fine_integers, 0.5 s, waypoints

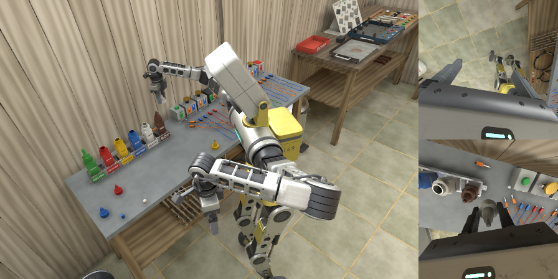R 386 -593 240, 0 0 -100, -55 -83 0, 39. L 303 317 360, 0 0 -100, 0 -100 0, 110. Base. Camera 353 820 1095, -11 -75 -65, -97 23 -9
38588,-59314,24004,-30052,9104,46,3862,30268,31685,36048,-31411,3,4,11000,0,0,0

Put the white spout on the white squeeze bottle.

42164,-56787,24174,-31353,-1930,65,3075,30264,31687,36049,-31415,3,4,11000,-8,1,0
